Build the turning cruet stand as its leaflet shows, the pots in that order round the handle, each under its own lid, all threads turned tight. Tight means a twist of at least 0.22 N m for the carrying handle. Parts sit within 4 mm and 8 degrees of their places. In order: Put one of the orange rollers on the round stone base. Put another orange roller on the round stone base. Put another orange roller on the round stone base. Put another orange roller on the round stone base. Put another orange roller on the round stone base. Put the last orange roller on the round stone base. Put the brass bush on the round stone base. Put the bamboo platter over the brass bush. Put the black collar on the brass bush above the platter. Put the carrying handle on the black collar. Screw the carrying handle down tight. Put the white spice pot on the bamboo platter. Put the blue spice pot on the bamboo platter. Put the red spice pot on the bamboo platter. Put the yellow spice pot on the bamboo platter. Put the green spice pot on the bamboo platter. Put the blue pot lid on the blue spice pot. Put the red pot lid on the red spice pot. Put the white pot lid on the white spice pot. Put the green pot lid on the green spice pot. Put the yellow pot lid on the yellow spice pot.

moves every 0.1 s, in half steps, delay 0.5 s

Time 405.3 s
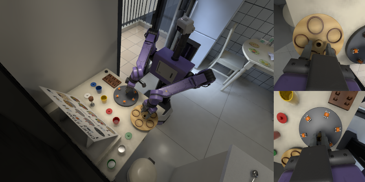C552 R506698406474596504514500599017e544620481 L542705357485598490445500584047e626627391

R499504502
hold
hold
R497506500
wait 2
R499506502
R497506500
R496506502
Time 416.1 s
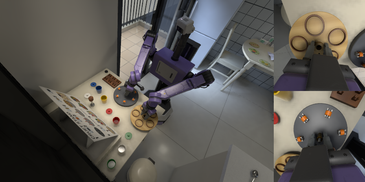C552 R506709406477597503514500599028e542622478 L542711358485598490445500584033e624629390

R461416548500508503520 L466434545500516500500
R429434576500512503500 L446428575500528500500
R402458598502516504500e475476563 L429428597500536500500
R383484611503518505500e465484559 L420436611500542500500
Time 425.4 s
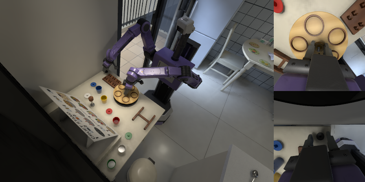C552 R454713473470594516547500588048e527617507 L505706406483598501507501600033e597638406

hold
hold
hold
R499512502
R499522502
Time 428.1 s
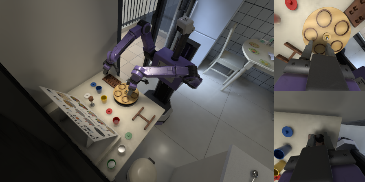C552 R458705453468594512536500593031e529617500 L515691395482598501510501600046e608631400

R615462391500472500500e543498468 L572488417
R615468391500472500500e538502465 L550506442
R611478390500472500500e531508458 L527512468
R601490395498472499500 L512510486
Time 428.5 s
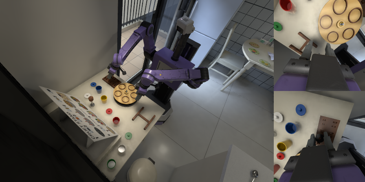C552 R472697434467594507521500598031e535616496 L529682379482598501510500600046e622627393

R577508416498478499500
R550522442
R526524470
hold
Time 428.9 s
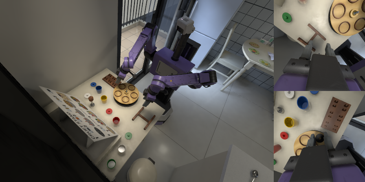C552 R490691418465594502507500600031e542616490 L539681368482598502510500600046e629627389

R504508495500498500500
hold
R500500500
hold
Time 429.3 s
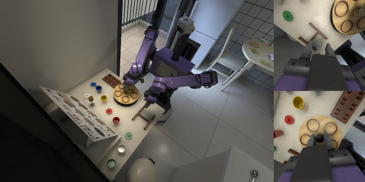C552 R501693407466594499497500600031e544618484 L539682367483598501510500600046e630627389

hold
R503502500
R506504500
R510506501
R511508499
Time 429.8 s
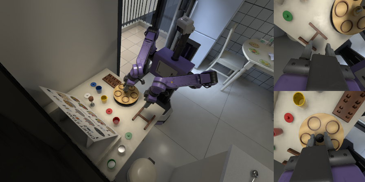C552 R501694406466594499496500600031e544618484 L539682367483598501510500600046e630627389

R513508500
R513508500
R513508500e499500502
R511508499e492500503
R508510499e485502503
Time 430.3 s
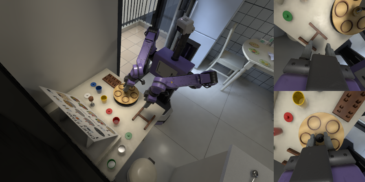C552 R502695406466594498496500600031e545618484 L539682367483598501510500600046e630628389

R504510501e485502503
R502512501e486502501
R502512501
R500512500
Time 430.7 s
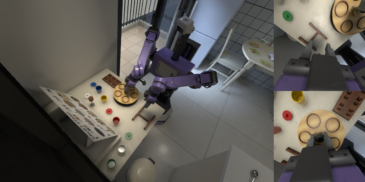C552 R504696406466594499497500600031e545618484 L539682367483598501510500600046e630628389

R500512500
hold
hold
hold
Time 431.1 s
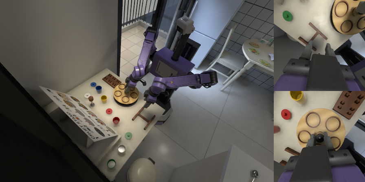C552 R505698406466594499496500600031e543619484 L539682367483598501510500600046e630628389

hold
R500508500
R500516500
R500518500
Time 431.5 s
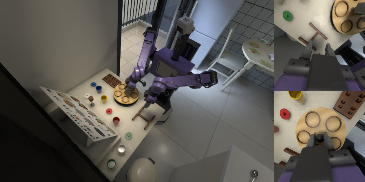C552 R505699406466594499497500600031e543619484 L539682367483598501510500600046e630628389

R500514500500500500511
hold
hold
hold
R500498500
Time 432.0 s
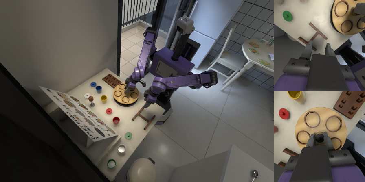C552 R505701406466594499497500600031e543619483 L539682367483598501510500600046e630628389

R500488500
R498472499
R491448495
R481428491
R471412485
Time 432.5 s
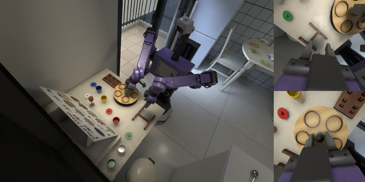C552 R505702406466594499497500600042e543619483 L539682367483598501510500600046e630628389

R463408484
R466422484
R472442489
R482466493e487506497
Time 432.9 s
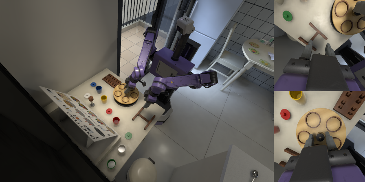C552 R504696406466594499496500600042e543619484 L539682367483598501510500600046e630628389

Re490504499
hold
hold
hold
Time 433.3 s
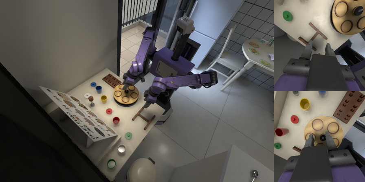C552 R499683403466594499496500600042e541619484 L539682367483598501510500600046e630628389

R500498500 L500498500
R500494500e500494500 L500494500e500498494
R500484500e500484500 L500484500e500488494
R500470500e500470500 L500470500e501474496
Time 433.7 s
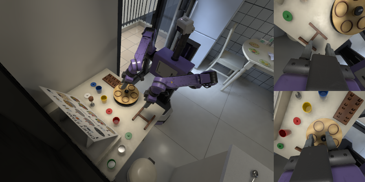C552 R497681403466594499497500600042e540620483 L539682367483598501510500600046e630628389

R500456500e500458500 L500456500e501458498
R500442500e500448500 L502442501e500448500
R500434500e500444500 L500434503e499442502
R500432500e500442500 L499432502e499440502
R502436501e500440500 L500436500e499440502
R502440501e500440500 L500438500e499440502
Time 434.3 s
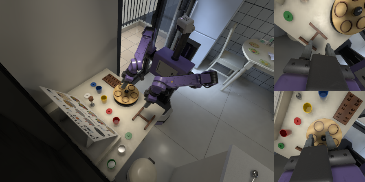C552 R497679403466594499497500600042e540616483 L539679367483598501510500600046e630625388

R500440500e500440500 L500440500e500440500
R500440500e500440500 L500440500e500440500
R500440500e500440500 L500438500e500440500
R500442500e500440500 L500442500e500440500
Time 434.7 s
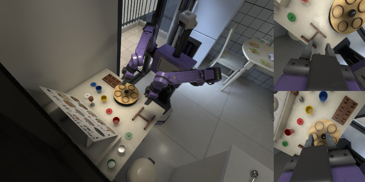C552 R497669402466594499497500600042e540607484 L539669367483598501510500600046e630616389

R500442500e500440500 L500442500e500440500
R500442500e500440500 L500442500e500440500
R500442500e500440500 L500440500e500440500
R500438500e500440500 L500438500e500440500
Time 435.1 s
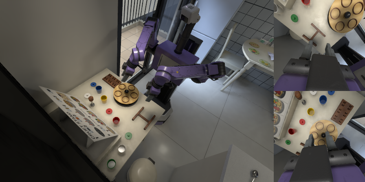C552 R497659403466594499497500600042e540598484 L539660367483598501510500600046e630606389

R500440500e500440500 L500440500e500440500
R500438500e500440500 L500438500e500440500
R500440500e500440500 L500440500e500440500
R500440500e500440500 L500440500e500440500
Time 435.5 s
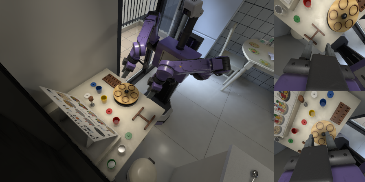C552 R497650402466594499497500600042e540589484 L539651367483598501510500600046e630597389

R500444500e500440500 L500444500e501442498
R500452500e500440500 L500452500e500442497
R502464501e500450500 L500464500e501452496
R502478501 L500478500
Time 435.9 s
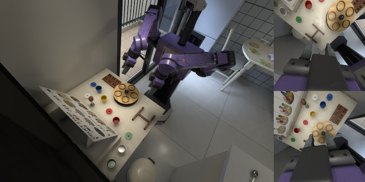C552 R497641402466594499497500600042e540580483 L539641367483598501510500600046e630588389

R500488500
hold
hold
hold
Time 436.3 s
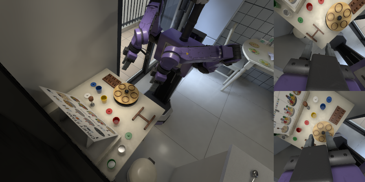C552 R497633402466594499496500600042e540571483 L539633367483598501510501600046e630579388

hold
L502498501 B503500500
B513500498
B529500496
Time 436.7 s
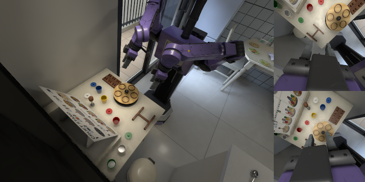C552 R497631402466594499496500600042e539569483 L539631367483598501510500600046e630577388

B543500494
B551500493
B551500492
B544500493
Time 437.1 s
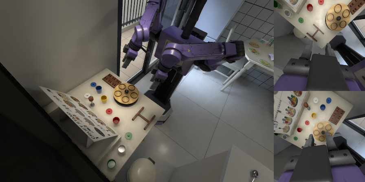C552 R497630402466594498497501600042e538569482 L538630367482598501510501599046e628577387

B531500495
hold
hold
hold
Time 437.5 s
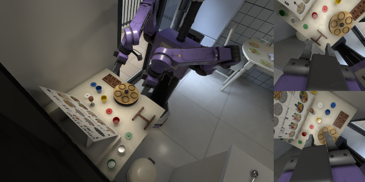C552 R480631388466594500499500600042e525569469 L522632352483599502512500599046e613577372

hold
hold
hold
hold
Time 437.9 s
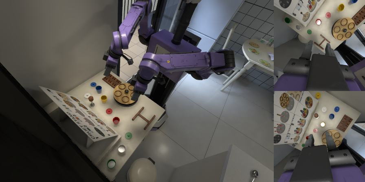C552 R474631384466594500500500600042e519569464 L515631348483599502513500599046e607577366

hold
hold
hold
hold
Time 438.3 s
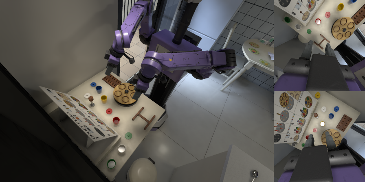C552 R475631384466594500499500600042e520569464 L516631348483598502513500599046e607577366

R491514498500500497510 L496516489500496500519
R481530497500500494500 L494534476500492503500
R463562494499500489500 L488566453499486507500
R444590491500500484500 L482594429499480510500
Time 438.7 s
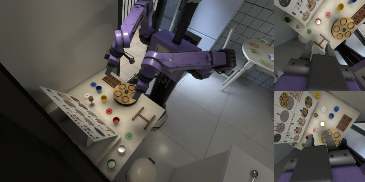C552 R475630385466594500499500600042e520569464 L516631348483598502513501599046e607577366

R431616488500500479500 L478618412499474510500
R425630486500500476500 L476630403498472511500
R422634486500500476500e407580464 L476636400500470513500
R421636487500500476500 L477636401498470514500
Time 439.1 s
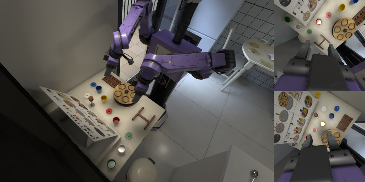C552 R473634384468595499499500600052e517570463 L515635346481598501510501600065e607578365

R423636489500500476500 L477638401498470514500e468572457
R423638489500500476500 L477638401497470513500e466578460
R425636489498500477500 L478642400497470513500
R433630489499500480500 L479642402497470513500
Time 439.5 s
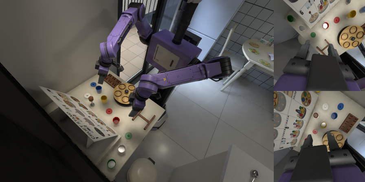C552 R462652382480598500499500600052e505579457 L512654332476597498496501600065e603585360

R448608492497500485500 L480640406497472513500
R467582495 L482634413498474511500
R484550497498500496500 L488614434498480509500
L493588457498486506500
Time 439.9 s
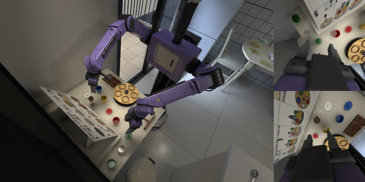C552 R451673380493600501499499600052e492596451 L509675317471595493480501598065e598597353

L497554476498492506500
hold
hold
hold
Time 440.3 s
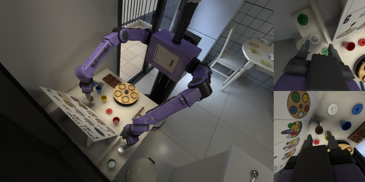C552 R444688378500600500500500600052e487611447 L506696303467594489466500594065e591613350

hold
hold
R500522500
R500544500
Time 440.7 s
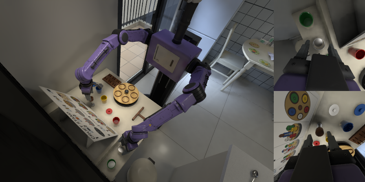C552 R444689378500600500500500600052e487612447 L505702300465593486463500593065e589618349

R500562500
R500562500
R500550500
R500532503
R500516500
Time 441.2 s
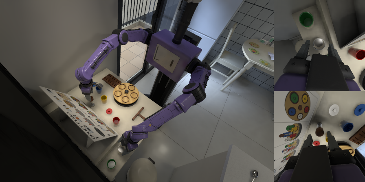C552 R444690378500600500500500600052e487613446 L506703300465593486463500593065e589618349

R500508500500500500460
R500504500500500500460
R500502500500500500463
hold
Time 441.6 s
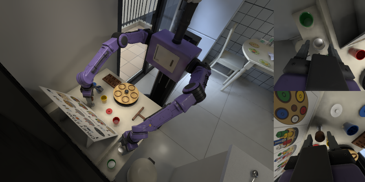C552 R444700378500600500500500600052e487618445 L505703300465593486463500593065e589618349

R502498501
R503482503
R510460506
R537426516
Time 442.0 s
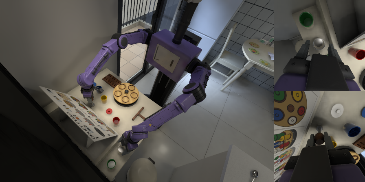C552 R444701378500600500500500600033e487618445 L505702300465593486463500593065e589618349

R569400530e515376547
R603394546
R628402557
R644418566
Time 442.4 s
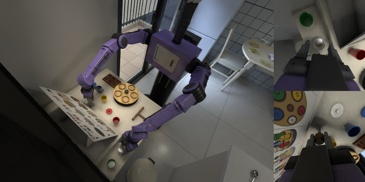C552 R444699379500600500499500600033e487616445 L505703300465593486463500593065e589618349

R653432571
R657446575e569392570
R660456575
R660472575
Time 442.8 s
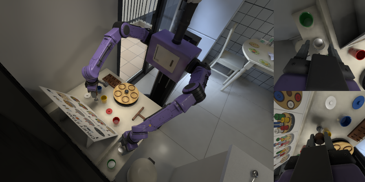C552 R456685384499600499499501600033e490596454 L505703300465593486463500593065e589618349

R654486572
R622508558
R584522541
R546524524
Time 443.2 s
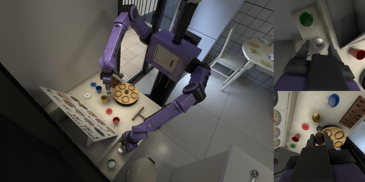C552 R479675395499600499500501600033e501577465 L505703300465593487463500593065e589618349

hold
hold
hold
hold
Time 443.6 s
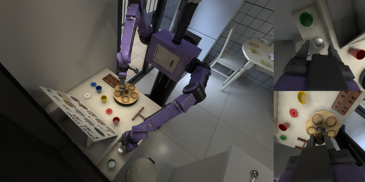C552 R500675405499600500499500600033e511569471 L506702300465593486463500593065e589618349

hold
hold
R504500501
R508502499
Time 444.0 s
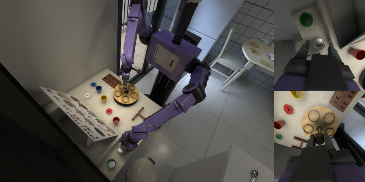C552 R502677406500600500500500600033e512569470 L505703300465593486463500593065e589618349

R513502500
R513504500
R513504500
R513504500
R513504500
R513504500
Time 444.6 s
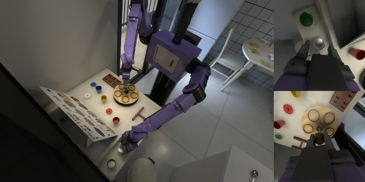C552 R503677406500600500500500600033e512569470 L505703300465593486463500593065e589618349

R510506501
R507508501
R503512500
R502514501
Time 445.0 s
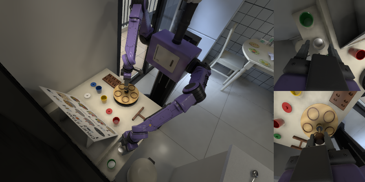C552 R505678406500600500499500600033e513569470 L505703300465593486463500593065e589618349

R500498500
hold
hold
hold
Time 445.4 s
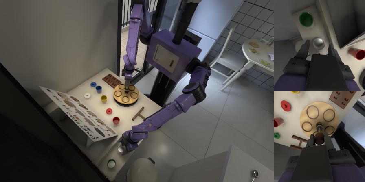C552 R506679406500600500500500600033e514569469 L505703300465593486463500593065e589618349

hold
hold
hold
R500502500
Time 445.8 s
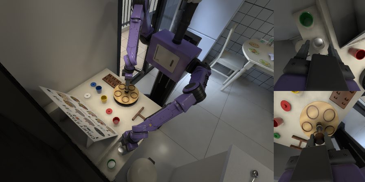C552 R506679406500600500499500600033e514569469 L505703300465593486463500593065e589618349

R500504500
R502508501
R500508503
R500508503
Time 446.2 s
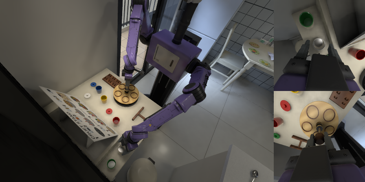C552 R506679406500600500500500600033e514569469 L505702300465593486463500593065e589618349

R499506502
R500506500
R502506501
R500506503
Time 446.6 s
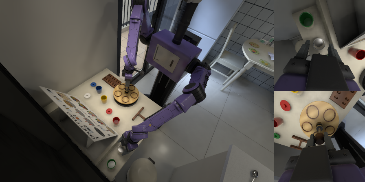C552 R506680406500600500500500600033e514569468 L505703300465593486463500593065e589618349

hold
hold
hold
hold
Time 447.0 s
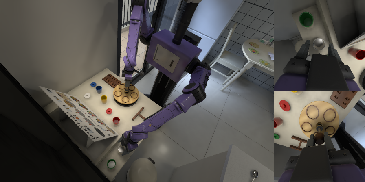C552 R506681406500600500500500600033e514569468 L506703300465593486463500593065e589618349

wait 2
R502504504
R502504501
R502506501
R500506500
hold
R499504502
hold
R497506500
R497506503
R496504505
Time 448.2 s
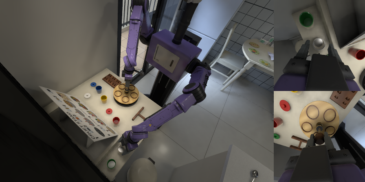C552 R506681406500600500500500600033e514569468 L505702300465593486463500593065e589618349

R498504506
R499506504
R500506506
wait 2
R502504507
R503506505
